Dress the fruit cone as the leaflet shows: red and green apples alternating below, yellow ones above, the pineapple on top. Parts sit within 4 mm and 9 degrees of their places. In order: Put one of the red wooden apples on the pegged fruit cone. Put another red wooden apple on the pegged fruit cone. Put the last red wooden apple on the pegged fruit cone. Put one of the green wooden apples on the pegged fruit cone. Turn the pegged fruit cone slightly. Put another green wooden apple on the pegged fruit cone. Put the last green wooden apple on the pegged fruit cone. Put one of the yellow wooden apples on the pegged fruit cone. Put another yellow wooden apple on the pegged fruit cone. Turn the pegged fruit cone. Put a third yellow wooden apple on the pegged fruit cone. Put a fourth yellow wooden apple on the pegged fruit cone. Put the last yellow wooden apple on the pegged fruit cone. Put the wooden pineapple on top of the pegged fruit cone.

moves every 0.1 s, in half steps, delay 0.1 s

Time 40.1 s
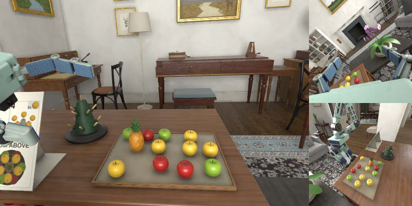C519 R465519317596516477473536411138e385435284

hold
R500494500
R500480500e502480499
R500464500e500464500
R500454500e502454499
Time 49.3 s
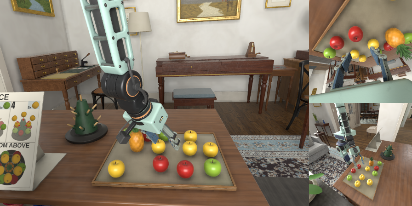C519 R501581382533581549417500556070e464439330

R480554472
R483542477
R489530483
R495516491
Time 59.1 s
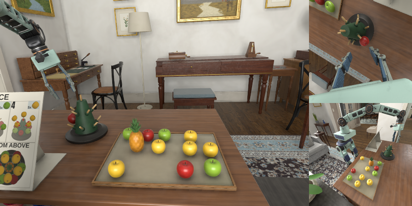C519 R392553462529595507419529449070e388472371

R563426491510530506500
R585452477510530506500
R596476467511530508500
R603492463511532508500
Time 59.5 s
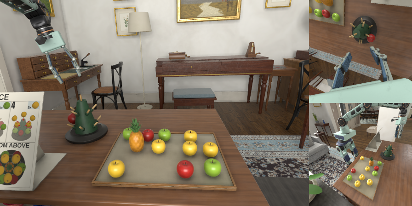C519 R404537460527596509409528471070e393459367

R602496461508530507500
R602500461508530507500
R602502461508532507500
R600508462508530507500
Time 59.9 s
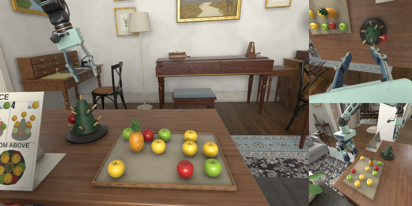C519 R426536452524597510403524495070e402444359

R599516460508530507500
R595526458508530507500
R591538458508532507500
R585550459508532507500
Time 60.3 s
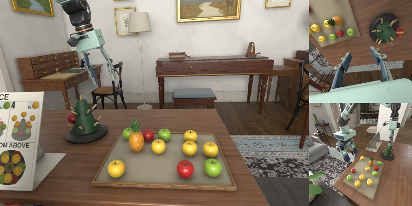C519 R447539443521597512404519519070e411438355

R580562459507530508500
R574570460507530508500
R568576461508530507500
R565578460508530507500
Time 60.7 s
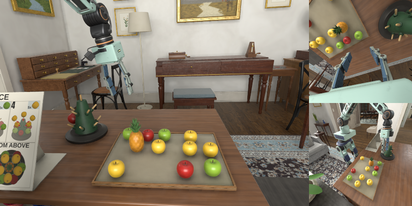C519 R464552433518597513410511542070e419439355

R565578460507532510500
R564580463507532510500
R558576469507528508500
R540564478505518504500
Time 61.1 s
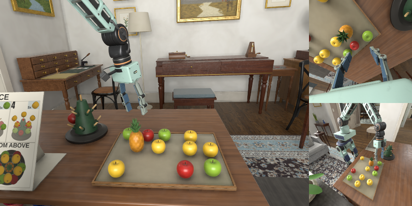C519 R478569425515598514422503562070e429444358

R524546489504510503500
R510522497
R504506498
hold
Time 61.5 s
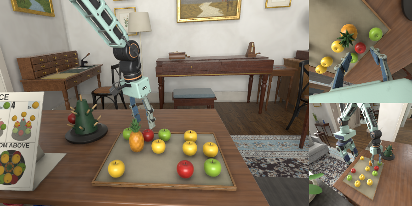C519 R484579421514598515428500570070e435449360

hold
R503522505
R507544508
R509558509
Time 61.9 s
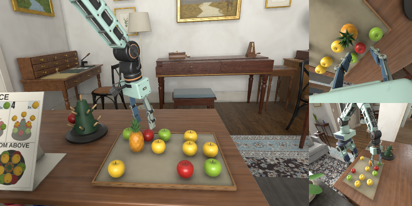C519 R485580422514598515428500570070e436451360

R509552509
R506542506
R505530504
R501514502
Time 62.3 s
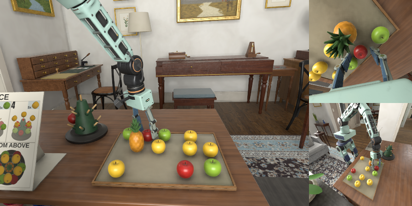C519 R486592423514598515428500569070e439459364

R500504500
hold
R500500500500500500473
hold
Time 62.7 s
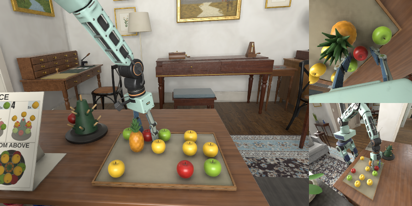C519 R486594423514598515428500569070e439461365

hold
hold
hold
hold
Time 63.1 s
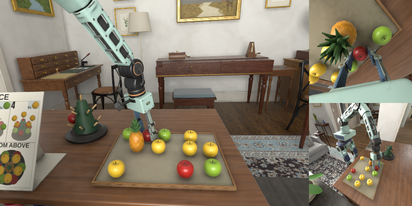C519 R486594424514598515428500569050e439461365

R500500500500500500492
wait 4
R498476501
R496454500499496498500
R486446499496484497500
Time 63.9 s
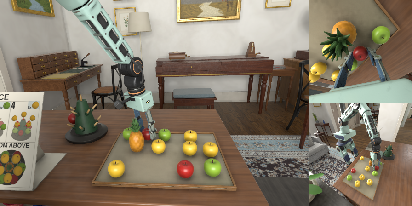C519 R486590424514598516428500569050e439459364

R476452497495472496500
R471460497494466494500e478464485
R469466496494464494500e479470486
R468470499495464496500e485472485
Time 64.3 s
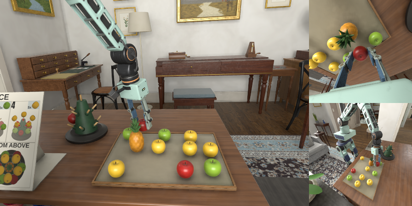C519 R481580423515598516415505552050e435451361

R468470499495464496500
R465470498497462495500
R464472497497462495500
R462474498498464496500
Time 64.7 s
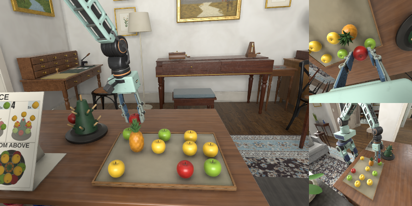C519 R474574423514598517404509527050e432445357

R463476499500464496500
R462480498500464496500
R460482497501464497500
R461486499503464496500
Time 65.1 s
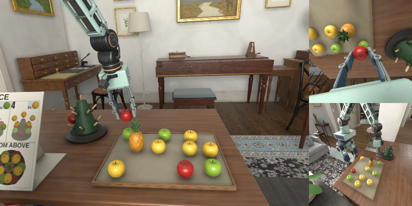C519 R465569423512597520401512500050e431439353

R460488497504464495500
R457490496504464495500
R457494496505464497500
R458498498507464496500
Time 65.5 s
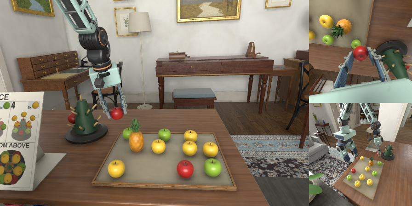C519 R456567422509596526405516473050e431434348

R459502495509464495500
R459502495511466494500
R460504497512466496500
R460508497512466496500
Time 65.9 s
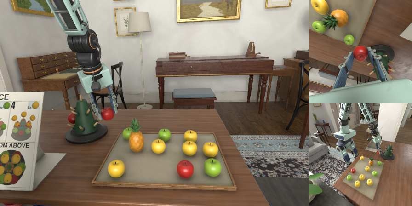C519 R447567421504594535416522451050e433432345

R461510496513466495500
R461512496515466494500
R463512495517466493500
R466514496517468493500
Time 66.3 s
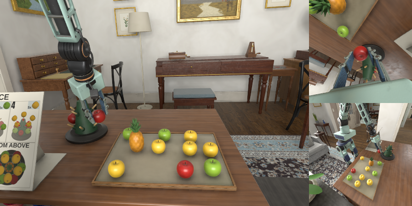C519 R439569421498590545432532434050e437432342

R466514496520470494500
R464512497520470494500
R464512497521470493500
R464514497523470492500
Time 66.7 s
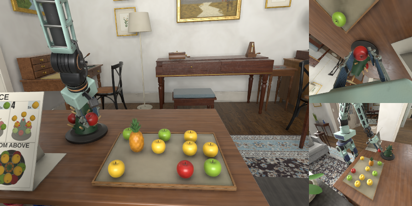C519 R431572420491583556451545426050e442434343

R467514497523472492500
R467514497523474492500
R467514497525474491500
R467514497527476492500
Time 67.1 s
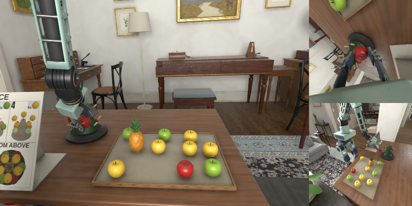C519 R424575419484573567469561427050e444439347

R469514501527478492500
R474518507520482494500
R482520512513488495500
R491512509
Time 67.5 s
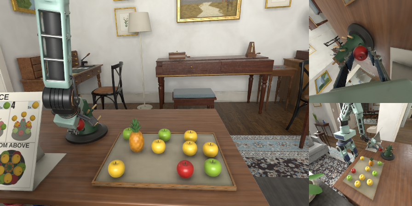C519 R417578420476562575484574435050e446447354

hold
hold
R501500502
R500504504
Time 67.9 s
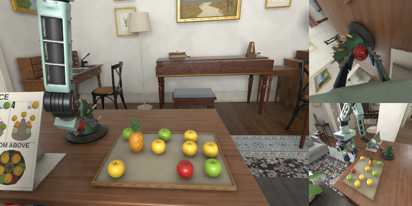C519 R417579421476560576485575436050e446450356

R498506505
R498506508
R498506508
R499508507
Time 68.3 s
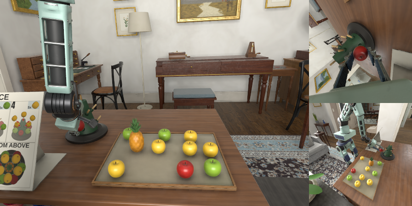C519 R417580423476560576485575436050e446451357

R500508509
R500508509
R499506510
R500506509
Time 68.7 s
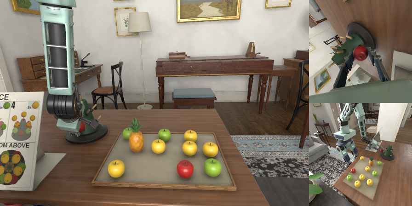C519 R417582424476561576485575436050e446453358

R500506509
R500506509
R500508509
R500508509
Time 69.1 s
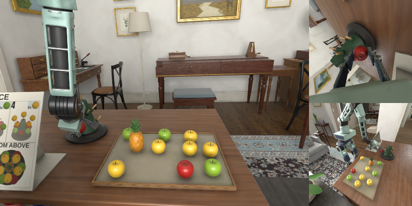C519 R416583426476561576485575435050e445454359

R500506509
R500506509
R500506509
R500500500
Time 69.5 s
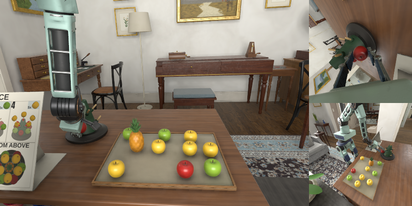C519 R416585428476561576485575435050e445456360

hold
hold
hold
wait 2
R500500500500500500510
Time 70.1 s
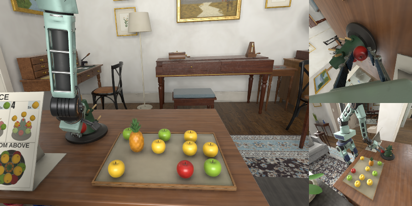C519 R416585428476561576485575436050e445456360

R500500500500500500507
hold
R500500500
hold
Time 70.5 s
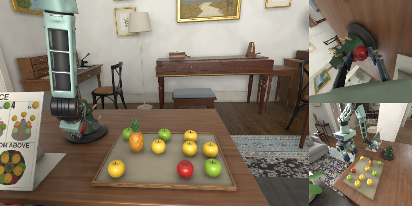C519 R416585428476561576485575436057e445456360

R512498493
R534494484
R555488468497508506500
R566486453493520513500
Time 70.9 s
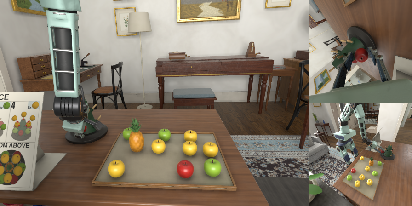C519 R421584425476561576484575435057e447455359

R567486443489528517500
R566488442488530520513
R564488443489532522500
R562488442491532521500
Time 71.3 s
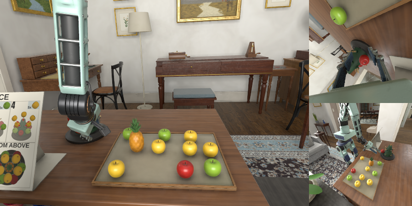C519 R435581413484564575461566436063e456450350

R559490441490530519500
R561488440490532519500e534478445
R560488443493532520500
R561488440494532519500
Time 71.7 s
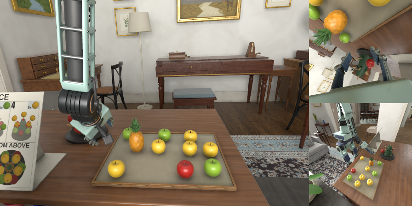C519 R448578400492567574437554444070e463445339

R561490440494532519500
R563490444494532519500
R566490446494534519500
R572490452494534519500
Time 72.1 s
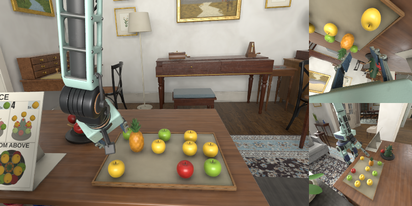C519 R461576388500569572418541460070e469441326

R576494459496534518500
R580496466498534517500
R582498474498534517500
R584498482499534519500
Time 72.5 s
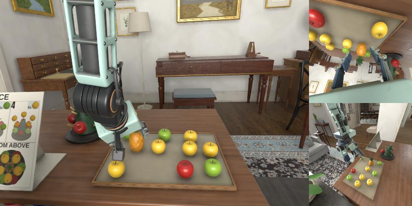C519 R478574379508572569406528482070e472438315

R586500490501534518500
R587502496500534516500e519510467
R585502502500534516500
R585502502502536517500
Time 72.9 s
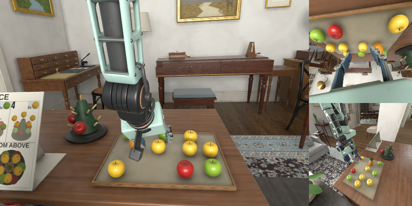C519 R496575377516573566401515507070e476439307

R587506501504536516500
R587510501504536516500
R569514497502528512500
R544520490501518506500
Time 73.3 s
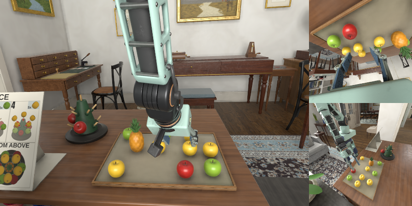C519 R514576378523574563405502533070e481443302

R522518490501510502500
R509508495
R500502500
hold
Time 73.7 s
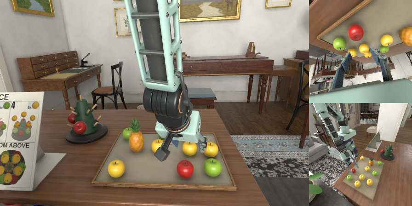C519 R519579376526574562408500538070e484446301

hold
hold
R493524488
R487548475
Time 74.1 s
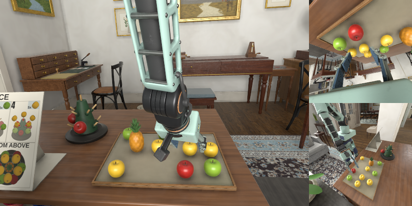C519 R518580376526574562408501538070e483446301

R484558470
R486554469
R488544474
R492530481
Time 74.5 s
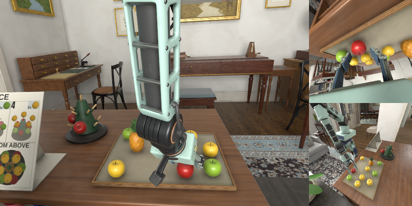C519 R515592369526574562408501538070e488454303

R497516490
R498506496
hold
R500498500500500500473
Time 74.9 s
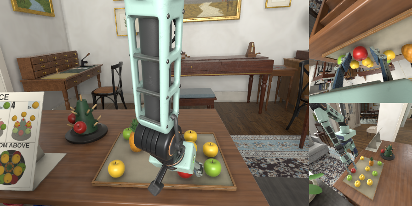C519 R514594368526574562408501538070e490457303

R500500500
hold
hold
hold
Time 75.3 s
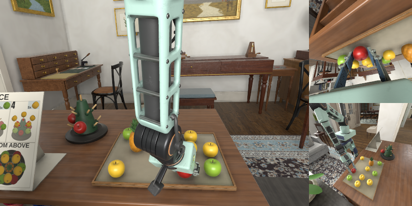C519 R514594368526574562408501538050e490457303

hold
R500500500500500500492
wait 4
R498478501
R495454507501500502500
R484436534500502504500
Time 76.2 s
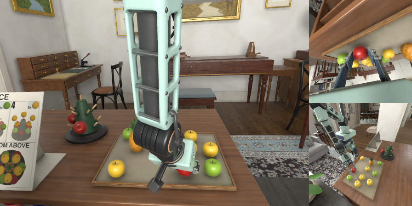C519 R514591368526574562408500538050e489455303

R471432561501504506500
R462436582501506506500
R457442589501508506500
R455450590502508508500
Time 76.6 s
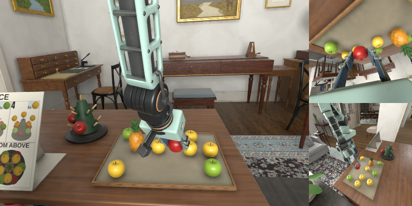C519 R508578381525575561409496542050e480444308

R455454590500506509500
R455456590499504512500
R454458591498504513500
R448466589498506513500
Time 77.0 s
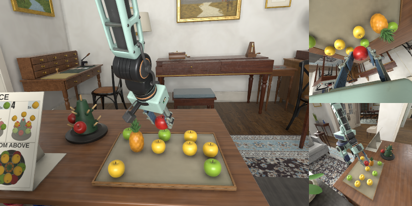C519 R499568401522577559412490546050e469437319

R439474590495504512500
R434486588493504513500
R431496583492504515500
R426506578490504519500
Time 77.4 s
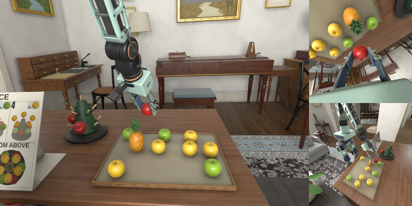C519 R486564420516582555415483550050e459435330

R423512576487502518500
R420520575485500519500
R420522570484500520500
R423522569483500523500
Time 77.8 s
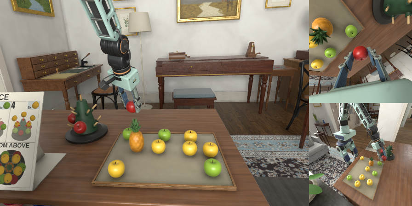C519 R469567437504589546419477553050e451440344

R420522570479500525500
R421524568478500526500
R422524567476498527500
R431522558478498526500
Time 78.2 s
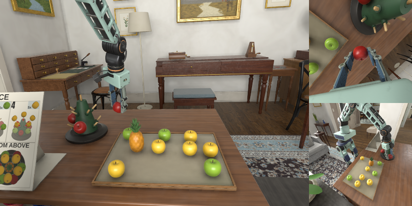C519 R452572452487595530424471558050e447454358

R435520553478498523500
R445520537484498517500
R456520519491498512500
R476512506497500506500
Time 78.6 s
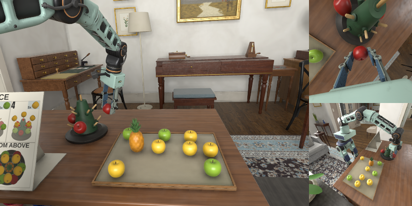C519 R439577461472595515427469561050e443476370

R490504503
hold
R500500500500500500500
hold
R497502499
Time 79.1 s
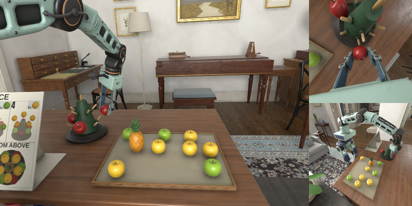C519 R437579462470594514428468561050e441481371

R496504500
R491506500
R492506498498500501500
R491506496
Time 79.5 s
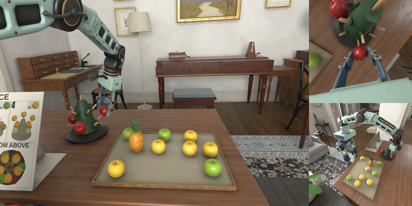C519 R435580462470594514428468561050e441481371

R493506495
R493506495
R493508495
R493508495
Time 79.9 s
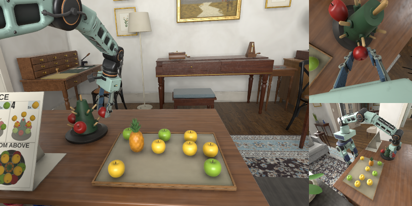C519 R434581461470594514428468562050e441480371

R491506496
R491506496
R491506496
R491506496
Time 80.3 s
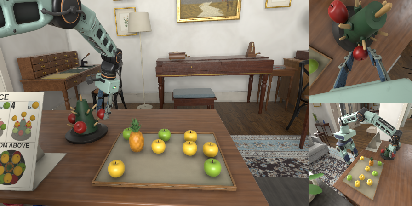C519 R433583460470595513428468562050e440479371

R491506496
R491506496
R491506496
R491506496
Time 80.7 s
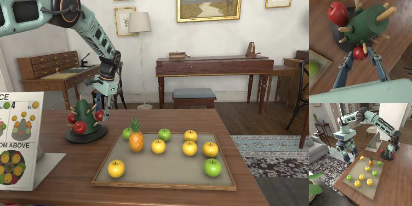C519 R431584459470595513428469562050e440479371

R494504497
hold
hold
R496502497500500500510
hold
